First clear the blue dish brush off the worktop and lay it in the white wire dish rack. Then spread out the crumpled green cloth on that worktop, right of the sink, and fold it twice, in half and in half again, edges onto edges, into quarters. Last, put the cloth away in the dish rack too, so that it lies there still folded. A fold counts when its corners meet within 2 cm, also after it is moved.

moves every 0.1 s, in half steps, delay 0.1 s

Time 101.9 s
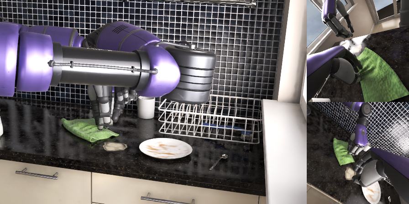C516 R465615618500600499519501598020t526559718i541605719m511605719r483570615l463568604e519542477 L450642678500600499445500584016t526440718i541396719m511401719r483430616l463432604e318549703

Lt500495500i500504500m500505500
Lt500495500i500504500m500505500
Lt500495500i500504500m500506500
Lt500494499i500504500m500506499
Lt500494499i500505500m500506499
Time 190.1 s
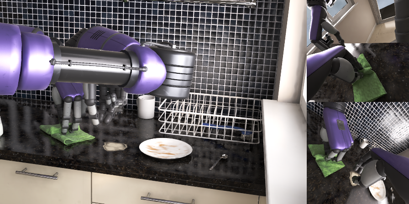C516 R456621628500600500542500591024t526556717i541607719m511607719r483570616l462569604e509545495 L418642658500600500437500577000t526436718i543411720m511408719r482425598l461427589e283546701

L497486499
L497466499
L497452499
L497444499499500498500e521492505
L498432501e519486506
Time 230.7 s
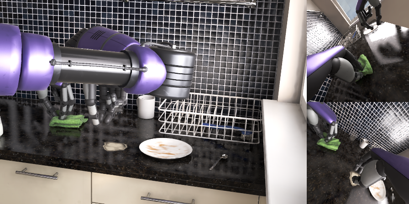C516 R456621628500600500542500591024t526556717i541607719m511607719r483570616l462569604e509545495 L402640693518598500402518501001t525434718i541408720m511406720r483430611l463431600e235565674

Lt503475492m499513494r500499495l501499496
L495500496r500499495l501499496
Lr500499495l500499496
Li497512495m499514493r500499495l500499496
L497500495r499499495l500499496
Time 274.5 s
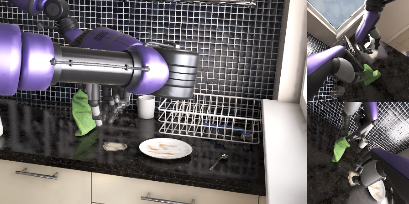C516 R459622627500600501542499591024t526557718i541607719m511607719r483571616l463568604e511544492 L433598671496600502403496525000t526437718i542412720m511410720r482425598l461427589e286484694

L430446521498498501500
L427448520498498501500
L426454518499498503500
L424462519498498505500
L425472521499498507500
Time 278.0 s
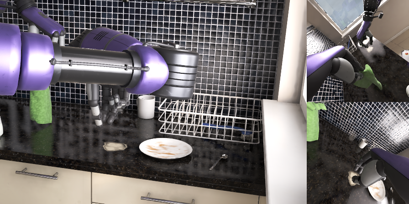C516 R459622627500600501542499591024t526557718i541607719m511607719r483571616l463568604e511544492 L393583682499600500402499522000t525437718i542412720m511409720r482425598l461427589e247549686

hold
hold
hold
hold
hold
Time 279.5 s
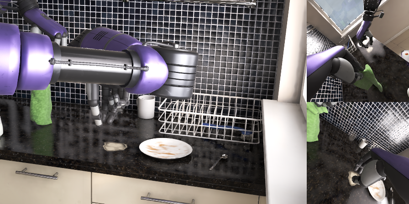C516 R458622627500600501542499591024t526557718i541607719m511607719r483571616l463568604e511544492 L398586681498600500403498523000t525437718i542412720m511410720r482425598l461427589e249533689

L551520485e552342518
L554524483
L557528484
L559530483
L555538485
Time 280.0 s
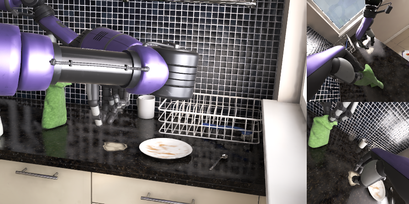C516 R459622627500600501542499591024t526557718i541607719m511607719r483571616l463568604e511545492 L413593677495600500403495523000t525437718i542412720m511410720r482425598l461427589e265498693

L552546484
L550554483
L548554484
L548552484
L546552485
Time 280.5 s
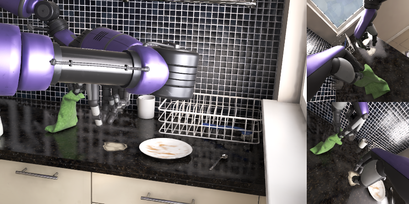C516 R459622627500600501542499591024t526557718i541607719m511607719r483571616l463568604e511545492 L428607673495600500403496523000t525437718i542412720m511410720r482425598l461427589e287486695

L544554484
L542552485
L540550486
L540550486
L540550486
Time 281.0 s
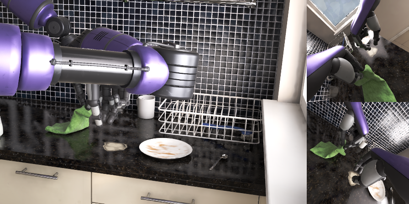C516 R459622627500600501542499591024t526557718i541607719m511607719r483571616l463568604e511545492 L440622670496600500403497523000t525437718i542412720m511410720r482425598l461427589e308484696

L538548487
L534542487
L528534485
L526532489
L525530487
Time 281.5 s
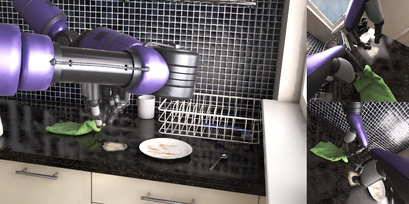C516 R459622627500600501542499591024t526557718i541607719m511607719r483571616l463568604e511545492 L450634667497600499403498522000t525437718i542412720m511410720r482425598l461427589e326483695

L521530489
L518524491e545546508
L511514492501500497500
hold
hold
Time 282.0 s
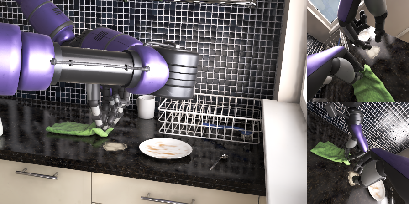C516 R458622627500600501542499591024t526557718i541607719m511607719r483571616l463568604e511544492 L455640666498600500403498523000t525437718i542412720m511410720r482425598l461427589e333487695

hold
hold
hold
L497502495
hold
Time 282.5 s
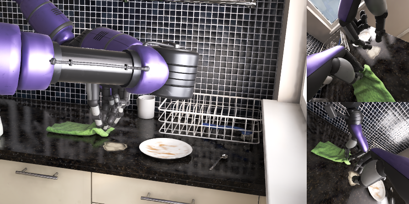C516 R459622627500600501542499591024t526557718i541607719m511607719r483571616l463568604e511544492 L456640666499600499403499522000t525437718i542412720m511409720r482425598l461427589e332486695

hold
hold
L497500495t503479493i497509496m499510495r500500501l501501501
Lt502491497i500490502m500497498r500500505l502503504
Lt501507499i500481500m500484499r500506509l502504510
Lt501515500i499483498m500478500r500504514l501504512
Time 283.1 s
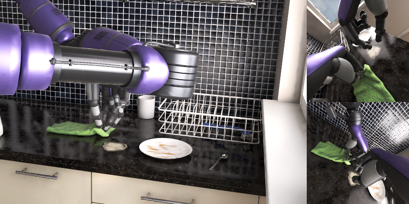C516 R459622627500600501542499591024t526557718i541607719m511607719r483571616l463568604e511544492 L456640666499600499403499523005t527435716i542403721m511404719r483426603l463430594e332487695

Lt500518501i499479498m499479500
Lt500510501i500487500m500488500r500500507l501501506
Li500493501m500497500r500500504
hold
Lt500499500i500501500
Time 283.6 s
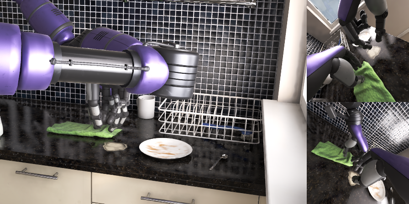C516 R459622627500600501542499591024t526557718i541607719m511607719r483571616l463568604e511544492 L456640666499600499403499523041t527452718i541385719m511385719r483430616l463432604e332487695

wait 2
L497482495
L496466497
L493458499
L483462502
L468466512501498497500
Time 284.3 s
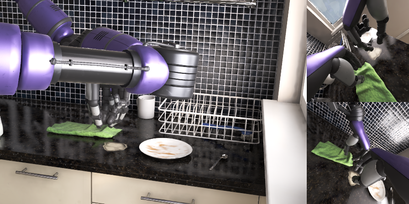C516 R458622627500600501542499591024t526557718i541607719m511607719r483571616l463568604e511544492 L455633667499600500403500522040t527451718i541385719m511385719r483430616l463432604e326485696

L451470519
L433472528500496496500
L421474535498496496500
L416478537499496498500
L413484541498496501500
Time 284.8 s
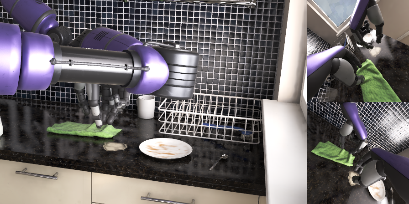C516 R459622627500600501542499591024t526557718i541607719m511607719r483571616l463568604e511544492 L440625674505600500402505520040t527451718i541385719m511385719r483430616l463432605e296491698

L413494541499496503500
L412502539497496504500
L415508540
L417510539500498504500
L423508534500498504500
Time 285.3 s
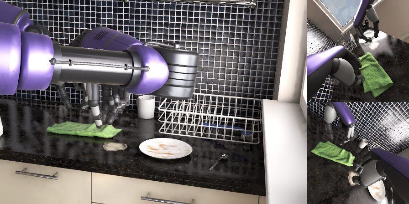C516 R458622627500600501542499591024t526557718i541607719m511607719r483571616l463568604e511544492 L419624684509600499402509517040t527451718i541385719m511385719r483430616l463432605e261516694

L427506529
L434504525499498507500
L445504520
L456504512498500505500
L475500504
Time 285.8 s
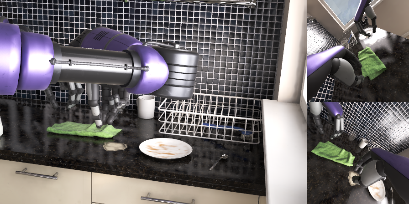C516 R458622627500600501542499591024t526557718i541607719m511607719r483571616l463568604e511544492 L405626692511599499402511515040t527451718i541385719m511385719r483430616l463432605e242547684

L487500498
hold
hold
hold
hold
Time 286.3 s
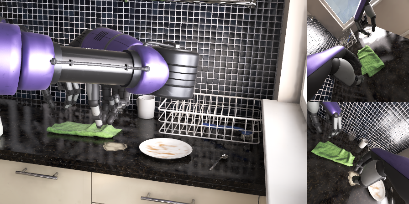C516 R459622627500600501542499591024t526557718i541607719m511607719r483571616l463568604e511544492 L403627692508600498402508515040t527451718i541385719m511385719r483430616l463432605e243545685

L493496495
L492494493
hold
hold
hold
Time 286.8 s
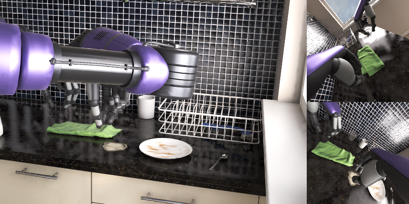C516 R458622627500600501542499591024t526557718i541607719m511607719r483571616l463568604e511544492 L402627692508600498402509515040t527451718i541385719m511385719r483430616l463432605e242546684

L498500492498494501500t500505500i500495500m500495500
L498504492498486501500t500509500i500491500m500491500
L499506489496478502500t500508500i500492500
L502506486496472500500m500496500
L503508485495468498500
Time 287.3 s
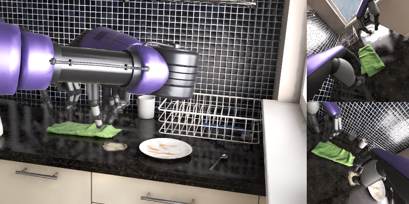C516 R459622627500600501542499591024t526557718i541607719m511607719r483571616l463568604e511544492 L403628691507600497400507501056t526459718i541377719m511377719r483430616l463432605e242546684

L503510485495468498500
L502510486496468500500
L502508486496468500500
L502508486496468500500
L499508489496468500500
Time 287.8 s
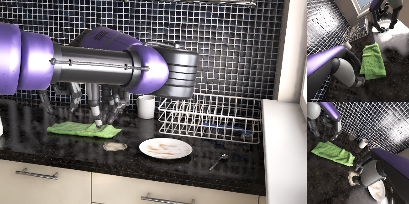C516 R459622627500600501542499591024t526557718i541607719m511607719r483571616l463568604e511544492 L405632688508599494405506469057t526460718i541376719m511376719r483430616l463432605e243545685

L498508492494468501500e563378544
L496506493494470501500e571374549
L495504494496474500500
L497504495498480501500
L496510497498488501500
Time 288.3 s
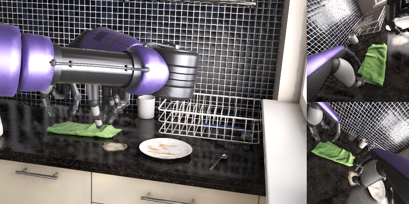C516 R459622627500600501542499591024t526557718i541607719m511607719r483571616l463568604e511545492 L407635686510599491418503442057t526460718i541376719m511376719r483430616l463432605e251531690

L498516496
L495520498501500502500
L493520499
L493520499
L494518501
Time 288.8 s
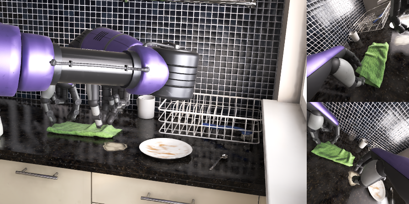C516 R459622627500600501542499591024t526557718i541607719m511607719r483571616l463568604e511545492 L407641685509599491420502440057t526460718i541376719m511376719r483430616l463432605e259522694

L492510502
hold
hold
hold
L485500506496498500500t500495500i500504500m500503500
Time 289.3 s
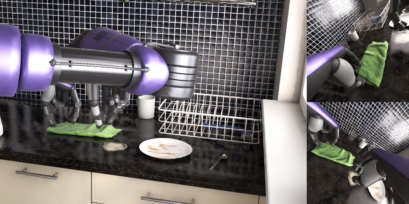C516 R458622627500600501542499591024t526557718i541607719m511607719r483571616l463568604e511545492 L408642685510599491420503440057t527460717i541376719m511377719r483430616l463432605e260522694

L475500509493498499500t500487500i500512500m500511500
L466498509494498497500i500512500
L464498505495498496500t499500500i500501500m500500501
L468498503495498496500t500493498i499504499m500503499r500500497l500499498e474532484
L469500501495500496500t501484496i499508498m499507498r500500495l501500495e482522487
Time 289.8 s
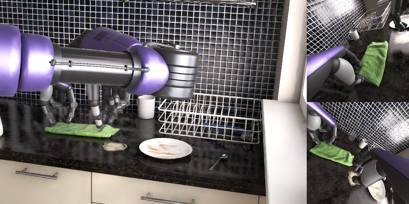C516 R458622627500600501542499591024t526557718i541607719m511607719r483571616l463568604e511545492 L403642685512598487420502439039t526450717i541385720m511385719r483430616l463432604e244542686

L470500498t502476494i499514497m499512497r500500495l501499495
L471502492r500500495l502499496
L477498494500500500500t501491498i499506499m500505499r500500495l501499496
L478498496t500499501i500502500m500502500r500499495l501499496e505496506
L480498497t499504502i500499501m500500501r499499495l500499496e514488513
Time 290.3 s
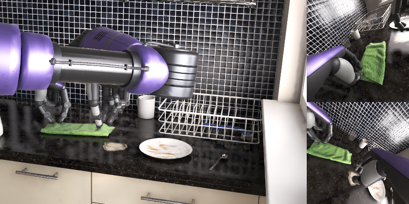C516 R459622627500600501542499591024t526557718i541607719m511607719r483571616l463568604e511544492 L398643685515598486421503439003t529427712i540399717m510397716r483430608l463431597e234555676

L487498498t499507503m500499502r499499495l500499496e519472524
L493498495t499508503r499499495l500499496e527464531
L495498496t499507502i501498501m500498501r500499495l500499496e529460534
Lt499505502m500498501r500498498l500498498e533456537
Lt499504501r500498500l501499501
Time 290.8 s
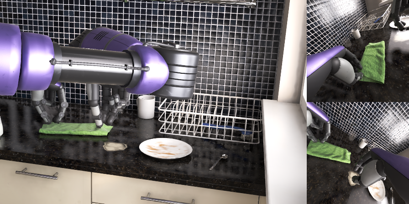C516 R459622627500600501542499591024t526557718i541607719m511607719r483571616l463568604e511544492 L396643685514598486421503439013t527436716i541397718m510395717r483428600l462429591e233557675

Lt500504501i500499501r499499504l501501504
Lt500503501r499500505l501502505
Rt507502500i501508502m500502501 Lm501498502r500501506l501502505
Rt548523494i505546503m501521507r500499508l501500502 Ll501501504
Rt579554472i506592488m501577508r497516560l500500524 Lr500500503
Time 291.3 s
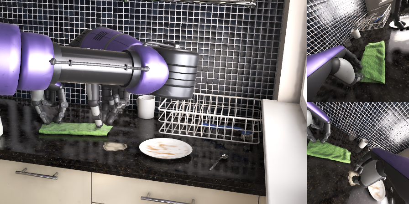C516 R458622627500600501542499591026t531558718i542612720m511608720r483571616l463568604e511544492 L396642685514598486421502439017t527439717i541396719m511395718r483428607l462430597e233556675

Rt578582445i504618460m498627484r489589594l487539570 Lm500499501r500500502
Rt535592427i500589455m496624461r488663558l470612565 Ll501501501
Rt492576435i499544469m496575460r490658498l462638519
Rt481541466i499516486m498529477l478598482
Rt487512493i500503497m499505496l495534480
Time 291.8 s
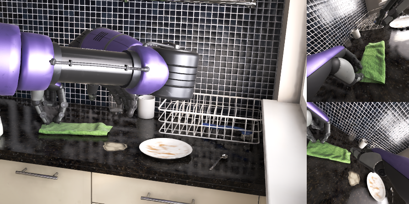C516 R459622627500600502542499591049t609674634i546742679m508757690r470734689l429690670e511545492 L396642685514598486421502439017t527439717i541396719m511396718r483428609l463431599e233556675

Rt496491513i502489511m499456527r501488509l502502499
Rt489479524i504472523m500360524r506405533l506459522
Rt474469528i504462528m502319455r511333488l522388509
Rt458468521i502461524m502368402r511346416l530366452
Rt468478511m502451404r506419400l522410417
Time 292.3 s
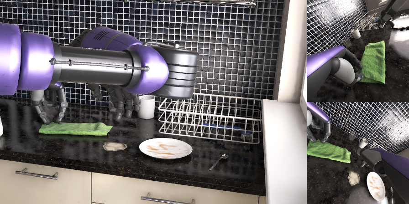C516 R459622627499600500542500591000t582653661i550712702m509588683r480606695l446622681e511544492 L396642685514598486421502439017t527439717i541396719m511396718r483428609l463431599e233556675

Rt482492503i500486506l513472434
Rt497496500m500501486l505501473
Rr500502490l502502491
R494500510t501497499m500500499l500502495 Lr500500501l500500501
R485502528500496500500r500502495
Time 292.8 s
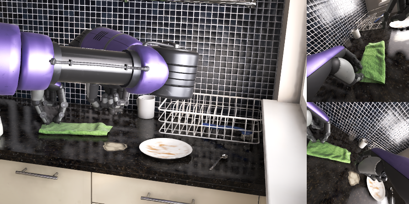C516 R459622627500600501542499591000t557638666i550692712m510571612r483565606l462565597e511544493 L396642685514598486421502439017t527439717i541396719m511396718r483428609l463431599e233556675

R477506551500492500500r500501498 Lm500498501r500501502
R470510568500492500500e463520551 Lt499502500l501500501
R467510576502492499500e457522556 Lr500500502l501500502
R467510578504490498500e454520555
R471514574505490497500 Lt500501501r500500502
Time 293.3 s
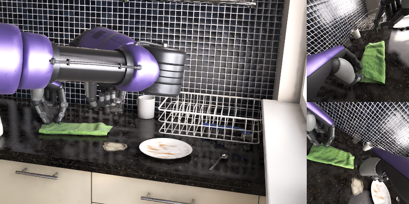C516 R452625644499600498535502594000t558637665i550692712m510570612r483566603l461566596e500546508 L396642685514598486421502439018t527440717i541396719m511396718r483429612l463431601e233556675

R475522565508494498500
R482532552509498500500 Ll500500501
R488538542
R494540532
R495536525
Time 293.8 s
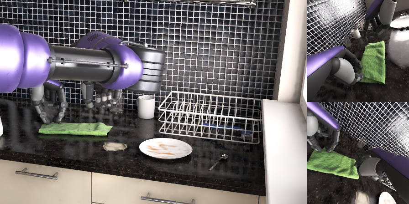C516 R447633659499600498530502595000t558637665i550692712m510570612r483566603l461566596e490550518 L396642685514598486421502439018t527440717i541396719m511396718r483429613l462431602e233556675

R498524517 Lr499500501
hold
R497500499
hold
hold
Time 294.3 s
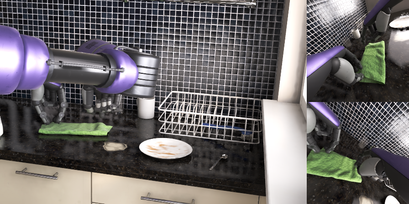C516 R447637662499600501531500595000t558637665i550692712m510570612r483566603l461566596e489552518 L396642685514598486421502439018t527440717i541396719m511395718r482429614l462431603e233556675

Lm500499501
R498500496
R499508498
R497518499
R497524499
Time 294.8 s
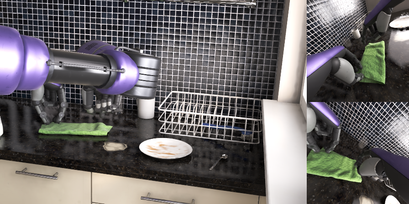C516 R447639662499600501531499595000t558637665i550692712m510570612r483566603l461566596e489553518 L396642685514598486421502439018t527440717i541396719m511396718r482429614l462431603e233556675

R497522499
R497520499
R497518499
R497510499
hold
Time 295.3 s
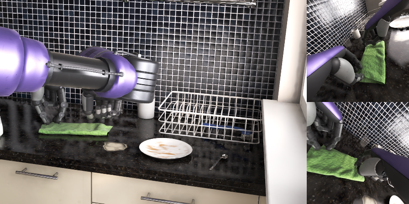C516 R447645663499600501531500595000t558637665i550692712m510570612r483566603l461566596e488556518 L396642685514598486421502439018t527440718i541396719m511396718r482429614l462431603e233556675

R498498496
hold
hold
hold
R497500499
R497502499
